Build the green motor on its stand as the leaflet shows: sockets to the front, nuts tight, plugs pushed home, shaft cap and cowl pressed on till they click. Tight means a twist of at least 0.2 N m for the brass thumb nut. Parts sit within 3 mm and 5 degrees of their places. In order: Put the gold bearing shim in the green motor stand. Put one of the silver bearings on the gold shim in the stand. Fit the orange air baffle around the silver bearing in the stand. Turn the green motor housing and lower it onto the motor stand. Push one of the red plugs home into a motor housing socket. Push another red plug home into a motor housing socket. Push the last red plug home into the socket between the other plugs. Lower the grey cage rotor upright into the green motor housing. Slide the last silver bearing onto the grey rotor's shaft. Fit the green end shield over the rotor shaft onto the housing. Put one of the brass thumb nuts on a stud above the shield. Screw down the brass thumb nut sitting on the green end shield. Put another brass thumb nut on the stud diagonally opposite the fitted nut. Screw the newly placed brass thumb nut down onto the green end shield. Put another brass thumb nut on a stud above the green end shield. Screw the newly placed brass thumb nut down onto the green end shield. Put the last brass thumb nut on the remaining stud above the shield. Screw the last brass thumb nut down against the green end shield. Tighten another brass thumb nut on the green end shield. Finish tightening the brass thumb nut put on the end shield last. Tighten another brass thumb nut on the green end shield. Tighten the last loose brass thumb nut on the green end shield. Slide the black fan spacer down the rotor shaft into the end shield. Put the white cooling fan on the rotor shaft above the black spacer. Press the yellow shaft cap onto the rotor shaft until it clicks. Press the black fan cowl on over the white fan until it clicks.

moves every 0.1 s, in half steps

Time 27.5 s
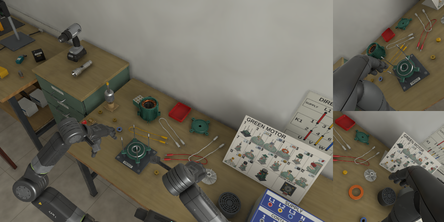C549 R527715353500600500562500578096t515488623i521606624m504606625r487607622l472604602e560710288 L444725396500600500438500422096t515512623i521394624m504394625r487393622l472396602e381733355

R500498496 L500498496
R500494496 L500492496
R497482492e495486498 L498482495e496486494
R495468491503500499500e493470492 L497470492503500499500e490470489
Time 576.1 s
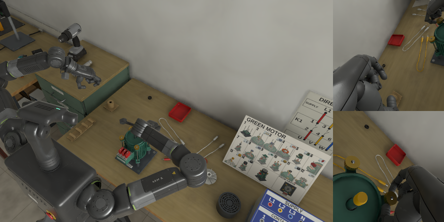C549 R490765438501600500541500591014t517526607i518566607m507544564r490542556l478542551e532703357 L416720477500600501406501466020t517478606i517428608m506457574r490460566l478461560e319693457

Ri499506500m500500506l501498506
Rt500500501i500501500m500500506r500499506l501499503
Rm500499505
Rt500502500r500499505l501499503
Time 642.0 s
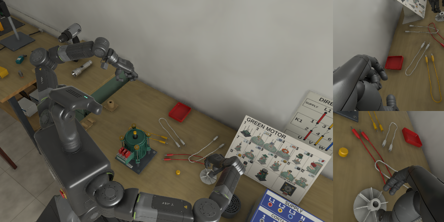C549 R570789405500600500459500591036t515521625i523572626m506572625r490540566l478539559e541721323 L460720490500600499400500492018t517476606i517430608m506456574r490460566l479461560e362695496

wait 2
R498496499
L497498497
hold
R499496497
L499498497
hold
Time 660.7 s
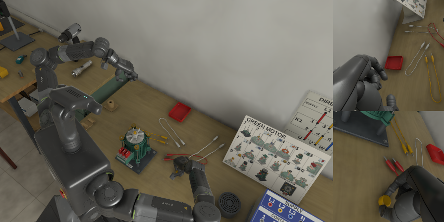C549 R529804409500600500459500591008t515529624i515562625m506544571r490540563l479539557e540720319 L460720490500600499400500492018t517476606i517430608m506456574r490460566l479461560e362695496

Rm500500497r500500497
Rm500500497r500500497l500500498
Rm500500497r500500497l500500498
R498494499
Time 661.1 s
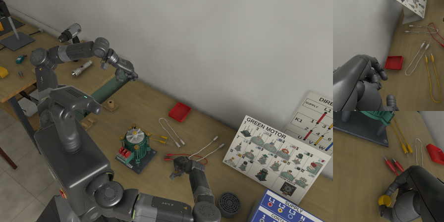C549 R529804409500600500459500591008t515530624i515562625m506544567r490540560l479539554e540720319 L460720490500600499400500492018t517476606i517430608m506456574r490460566l479461560e362695496

R498470499m500500497r500501497l500501498
R500442500e498472490
R500414500m500500497e496458485
R496398500e494454484
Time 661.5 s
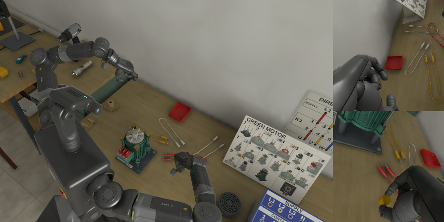C549 R529791409501600500459500591008t515530624i515563625m507544564r490541557l479540552e540715317 L460720490500600499400500492018t517476606i517430608m506456574r490460566l479461560e362695496

R488390503m500501498r499501499l500501499
R479392508
R469396515
R456402520499500502500r500502499l500501499e496454514
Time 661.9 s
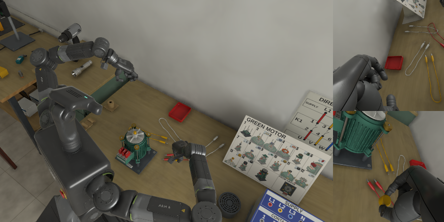C549 R524769411501600500459500591009t515530624i515563625m507545563r490541557l478541551e538707314 L460720490500600499400500492018t517476606i517430608m506456574r490460566l479461560e362695496

R442412526e497450525
R432418533e497446536
R423434535
R416440539
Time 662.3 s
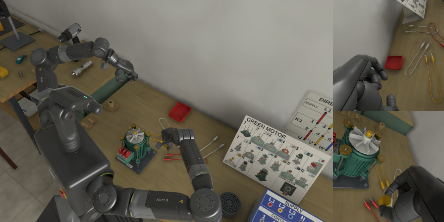C549 R510753418500600500459500591009t515530624i515563625m507545563r490543556l478542550e538696321 L460720490500600499400500492018t517476606i517430608m506456574r490460566l479461560e362695496

R411450541
R407454541e487442567
R408460539e481442571
R407462541e475442574
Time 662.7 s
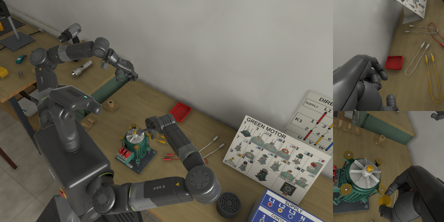C549 R490744427500600500459500591009t515530624i515563625m507545563r490543556l478542550e535684334 L460720490500600499400500492018t517476606i517430608m506456574r490460566l479461560e362695496

R406470543e472446577
R411480541e467452577
R432500529e472468562
R457520518e482484545
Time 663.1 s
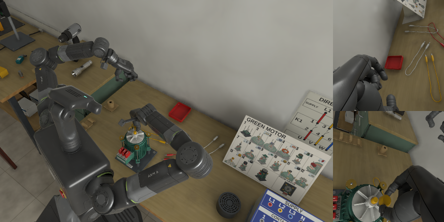C549 R474742435500600499459501591009t515530624i515563625m507545563r490543556l478542550e529675350 L459720490500600499400500492018t517476606i517430608m506456574r490460566l479461560e362695496

R482518505
hold
hold
hold
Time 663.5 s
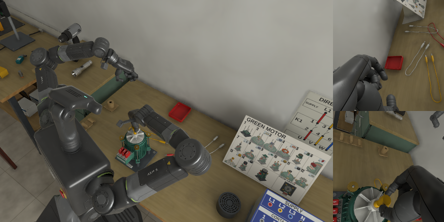C549 R472744435500600500459500591009t515530624i515563625m507545563r490543556l478542550e528674353 L460720490500600500400500492018t517476606i517430608m506456574r490460566l479461560e362695496

hold
R501504498
R501508498
R502508496
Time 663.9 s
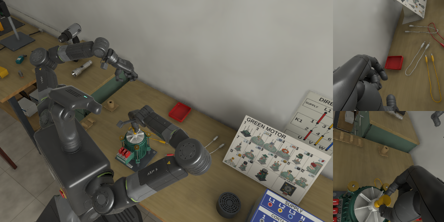C549 R472745435500600500459500591009t515530624i515563625m507545563r490543556l478542550e528674353 L459720490500600499400500492018t517476606i517430608m506456574r490460566l479461560e362695496

R502508496t502508498
R501508498
R501508498
R501508498
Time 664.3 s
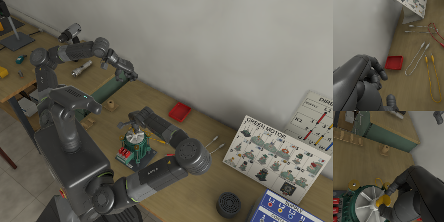C549 R473747435500600500459500591009t516530624i515563625m507545563r490543556l478542550e528675354 L459720490500600499400500492018t517476606i517430608m506456574r490460566l479461560e362695496

R499508497
R499510497
R501510498
R501508498
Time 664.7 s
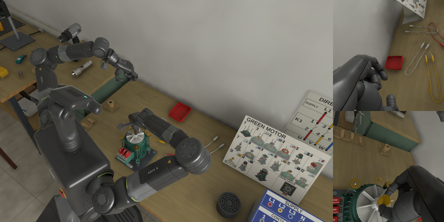C549 R473750435500600500459500591009t516530624i515563625m507545563r490543556l478542550e528676354 L459720490500600499400500492018t517476606i517430608m506456574r490460566l479461560e362695496

R499508497
R499508497
R501508498
hold
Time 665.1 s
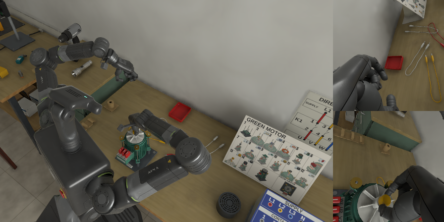C549 R472751436500600500459500591009t516530624i515562625m507545563r490543556l478542550e528676355 L459720490500600499400500492018t517476606i517430608m506456574r490460566l479461560e362695496

R502502496
R501498498
R501498498
hold
Rt499508498
hold
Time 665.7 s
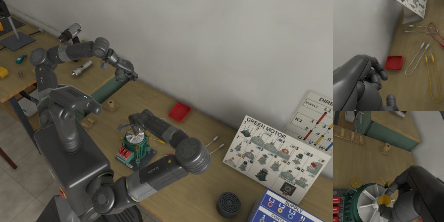C549 R472751436500600500459500591009t516530624i515562625m507545563r490543556l478542550e528676355 L459720490500600499400500492018t517476606i517430608m506456574r490460566l479461560e362695496

hold
Rt500511497i501490497l500500501
Rt502522493i504480493m500500501r500500501l501499502
Rt504532486i506470486
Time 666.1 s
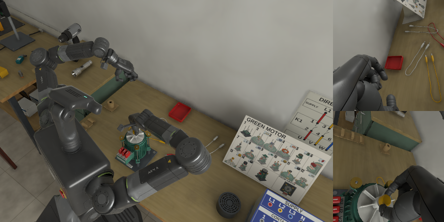C549 R472751436500600500459500591008t516531624i516562625m507545563r490543556l478541552e528676355 L459720490500600499400500492018t517476606i517430608m506456574r490460566l479461560e362695496

Rl501500500
Ri505470486r500500499
Rm500500499l500501499
hold
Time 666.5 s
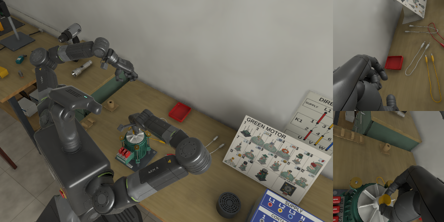C549 R473751435500600500459500591007t516532624i515562625m507545563r490543556l478542551e528676355 L459720490500600499400500492018t517476606i517430608m506456574r490460566l479461560e362695496

R499500497
R499502497
R501504498
R501506498
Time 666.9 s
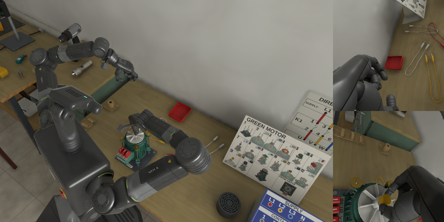C549 R472751436500600500459500591007t516532624i515562625m507545563r490543556l478542551e528676355 L459720490500600499400500492018t517476606i517430608m506456574r490460566l479461560e362695496

R501508498
hold
R502510496
R502512496
hold
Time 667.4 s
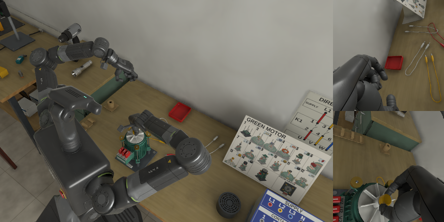C549 R473752435500600501459500591007t516532623i515562625m507545563r490543556l478542551e529677355 L459720490500600499400500492018t517476606i517430608m506456574r490460566l479461560e362695496

hold
R501498498500500500500
hold
hold
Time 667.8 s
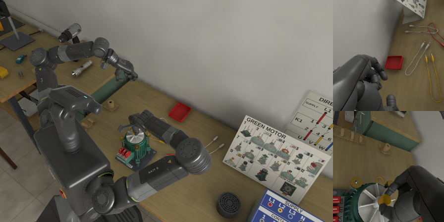C549 R473752435500600501459499591007t516531623i515562625m507545563r490543556l478542551e529677355 L459720490500600499400500492018t517476606i517430608m506456574r490460566l479461560e362695496

hold
hold
R501498498
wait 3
Rt501524491i504476490
Rt500508498i501492498
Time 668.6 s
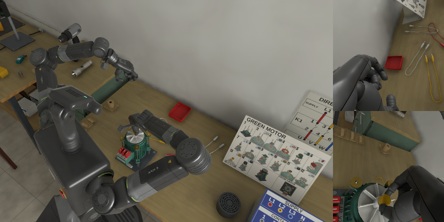C549 R473751435500600501459499591007t516531624i516562625m507545563r490543556l478542551e529677355 L459720490500600499400500492018t517476606i517430608m506456574r490460566l479461560e362695496

Rt500499500i500501500
Rt500499500
Rt500499500i500502500
Rt500499500i500502500
Rt500495500i500506500m500500502r500499501l500499501
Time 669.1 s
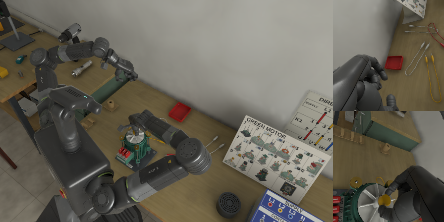C549 R473751435500600500459500591012t516528624i515565625m507545563r490543556l478542551e529677355 L459720490500600499400500492018t517476606i517430608m506456574r490460566l479461560e362695496

Rt500493500r500498504l500500503
Rt499494500m500500506r500499504l500499504
Rt499498500i500502500m500500506r500499507l501497504
Rm500500506l501498505
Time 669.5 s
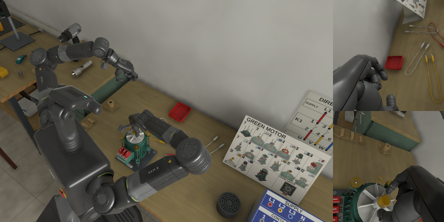C549 R473752436500600500459500591020t515522624i515570625m507545569r490541562l478540556e529677355 L459720490500600499400500492018t517476606i517430608m506456574r490460566l479461560e362695496

Rm500499505r500499505
Rm500500502r500500502
Rm500500502r500500502l500500502
Rm500500502r500500501
hold
R499492497
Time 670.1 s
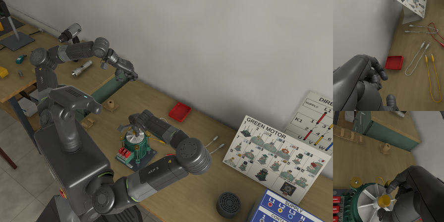C549 R473752436500600500459500591020t515522624i515571625m507544574r490540566l479539560e529677355 L459720490500600499400500492018t517476606i517430608m506456574r490460566l479461560e362695496

R499484497
R501472498
R501466498
R499474497
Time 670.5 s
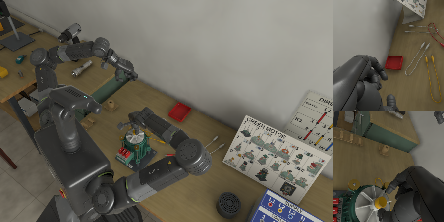C549 R473747436500600501459499591020t515522624i515571625m507544574r490540566l479539560e528676353 L459720490500600499400500492018t517476606i517430608m506456574r490460566l479461560e362695496

hold
hold
hold
Rt500499501i500503500m499500501
Rt500485502i500519499m499502509r500499505l500499501
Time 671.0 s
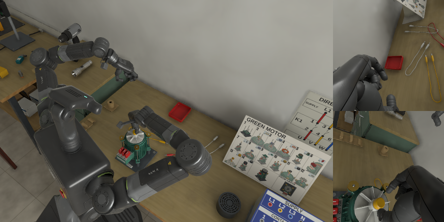C549 R472746436500600500459500591022t515521625i515573625m506544575r490540566l479539560e528675353 L459720490500600499400500492018t517476606i517430608m506456574r490460566l479461560e362695496

Rt499465498i500538494m497527535r498509529l501499514
Rt499452487i502549484m497565538r495543547l497520540
Rt499457482i506536486m499579522r494581535l492563539
Rt499474484i506523487m500557501r498574512l490584509
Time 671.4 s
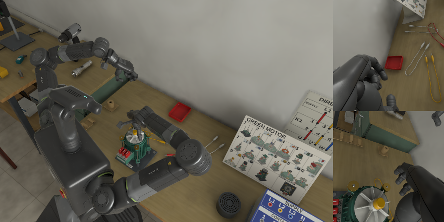C549 R472746435500600500459500591096t514470613i519623612m503613615r485598617l473577607e528675353 L459720490500600499400500492018t517476606i517430608m506456574r490460566l479461560e362695496

Rt501489491m501526494r502545493l494562488
Rt501496496m500511495r503518492l499525484
Ri500501499m500506497r502510494l500507492
Rt486506505i504502501m500494508r499495506l494501498
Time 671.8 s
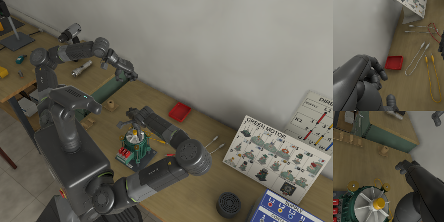C549 R472746436500600500459500591096t514464607i521630607m504630609r488629606l470620589e528675353 L459720490500600499400500492018t517476606i517430608m506456574r490460566l479461560e362695496

Rt482520512i504502501m500494508r498494507l493502497
Rt485523512i503503500m500494508
Rt494517507i501505496m500497505r499502501
Ri501506496m500499504r499504499
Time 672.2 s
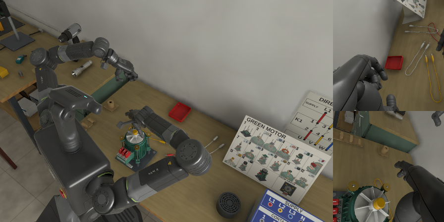C549 R472746435500600500459500591096t497486620i525635605m504623619r485624613l464619590e528675353 L459720490500600499400500492018t517476606i517430608m506456574r490460566l479461560e362695496

Rm500502502r499505499
Rm500505500r499505498
Rm500507498
Rm500506498r500502499
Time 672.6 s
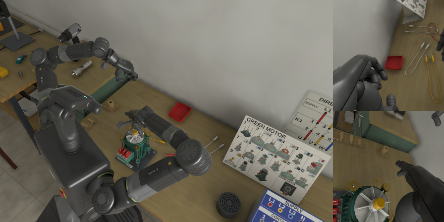C549 R472746435500600500459500591096t498488620i526638603m504629619r484629611l464620590e528675353 L459720490500600499400500492018t517476606i517430608m506456574r490460566l479461560e362695496

hold
hold
R508474493499502502500
R520452485499504502500
R546452466499506502500e511502437
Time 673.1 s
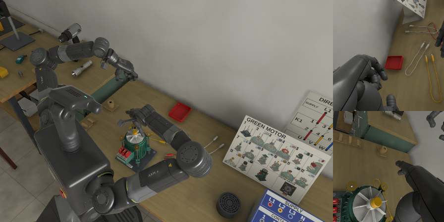C549 R474741435499600500460500592096t498488620i526638603m504631618r485630611l464620590e529675350 L459720490500600499400500492018t517476606i517430608m506456574r490460566l479461560e362695496

R570472448497506501500
R585496439497508501500
R586516440499508502500
R586530440499508502500e517552413
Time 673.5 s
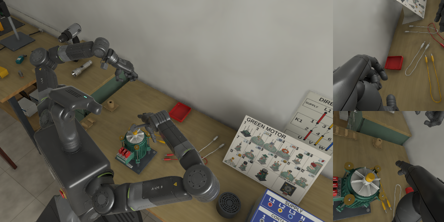C549 R490739424498600499465500594096t498488620i526638603m504631618r485630611l464620590e534682331 L460720490500600499400500492018t517476606i517430608m506456574r490460566l479461560e362695496

R585536439497506501500e509550416
R584538441497506501500e504550418
R583538443499508502500e498550422
R584536441499508502500
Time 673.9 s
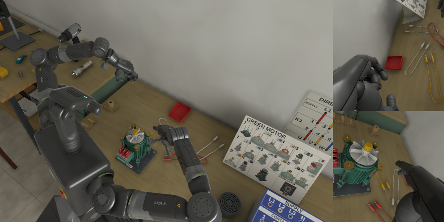C549 R508747412496600499470500595096t498488620i526638603m504631618r485630611l464620590e535693314 L460720490500600499400500492018t517476606i517430608m506456574r490460566l479461560e362695496

R582538440497506501500
R584538441497506501500
R583538443497508501500
R584536441499508502500e481532450
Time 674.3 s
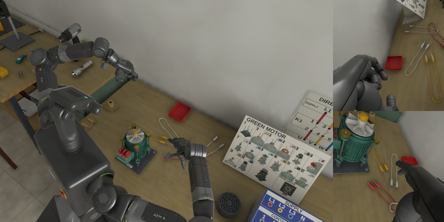C549 R525755400495600498475501597096t498488620i526638603m504631618r485630611l464620589e533704301 L460720490500600499400500492018t517476606i517430608m506456574r490460566l479461560e362696496

R581536442499508502500
R583536443497508501500
R583538443497508501500
R583538443499508502500
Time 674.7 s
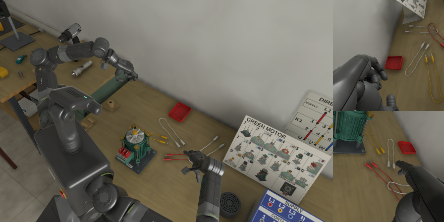C549 R543763388493600497480501598096t498488620i526638603m504631618r485630611l464620589e529709293 L460720490500600500400500492018t517476606i517430608m506456574r490460566l479461560e362695496

R583538443499506502500
R583536443500506500500
R583536443498508499500e500506496
R583536443497508501500e504502506
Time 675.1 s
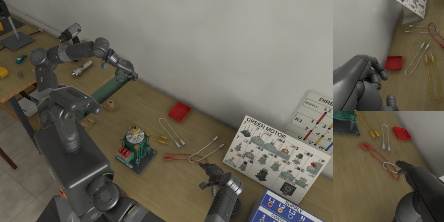C549 R560772376492600498485501599096t498488620i526638603m504631618r485630611l464620589e528713291 L460720490500600500400500492018t517476606i517430608m506456574r490460566l479461560e362695496

R582536445497508501500e508504512
R579538446499508502500e510508516
R577536447499506502500
R564528455500506500500
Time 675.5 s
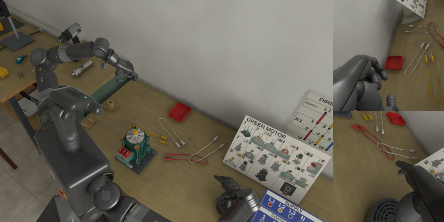C549 R577780364490599497491502600096t498488620i526638603m504631618r485630611l464620589e530714294 L460720490500600500400500492018t517476606i517430608m506456574r490460566l479461560e362696496

R548520467498504499500
R526510481498502499500
hold
hold
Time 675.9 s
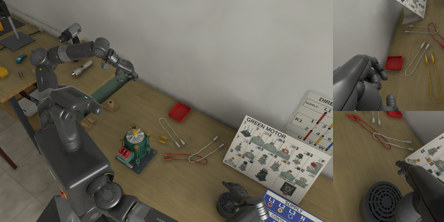C549 R584783360489599497492502600096t498488620i526638603m504631618r485630611l464620589e532715297 L460720490500600500400500492018t517476606i517430608m506456574r490460566l479461560e362695496

hold
hold
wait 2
R497498501
hold
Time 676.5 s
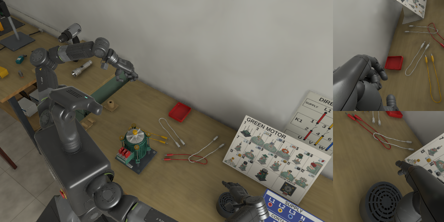C549 R584783360490599497492502600096t498488620i526638603m504631618r485630611l464621589e532715297 L460720490500600500400500492018t517476606i517430608m506456574r490460566l479461560e362695496

hold
hold
R497522503
R497546507
R498554505
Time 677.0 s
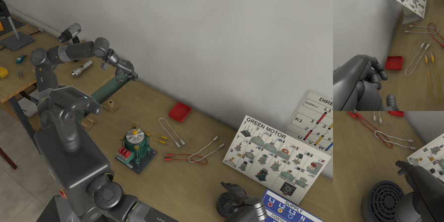C549 R584788360490599497492502600096t498488620i526638603m504631618r485630611l464621588e533717298 L460720490500600500400500492018t517476606i517430608m506456574r490460566l479461560e362695496

R499546502
R498528499l500500499
hold
R497498501
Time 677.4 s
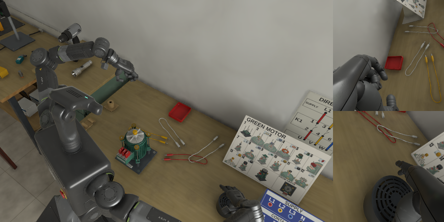C549 R584794361490599497492502600096t498488620i526638603m504631618r485630611l464620590e533719299 L460720490500600500400500492018t517476606i517430608m506456574r490460566l479461560e362695496

Rl499502497
Rt500503501m500490504r501494504
Rt504517502m500479508r503481510
Rt505524504m500480508r502480510
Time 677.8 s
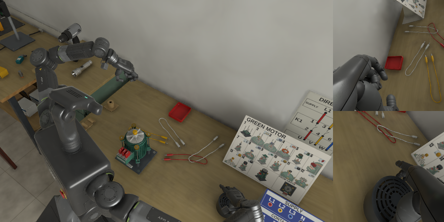C549 R584794361490599497492502600096t499495622i526638603m504618624r486618618l464619590e533719299 L460720490500600500400500492018t517476606i517430608m506456574r490460566l479461560e362695496

Rt505526504m500484504r502484506
Rt496513503m500484503r501484505
Rm500481504r502481506
Rt493511502
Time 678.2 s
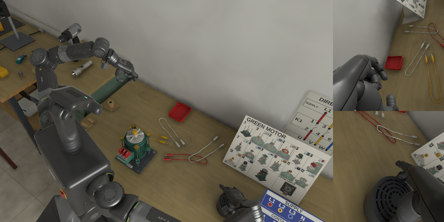C549 R584794361490599497492502600096t498493621i526638603m504612625r487612620l464619590e533719299 L460720490500600500400500492018t517476606i517430608m506456574r490460566l479461560e362695496

Rt498516503m500487503r501486504
Rt502520504m500491502r501490503
Rm499492501
hold
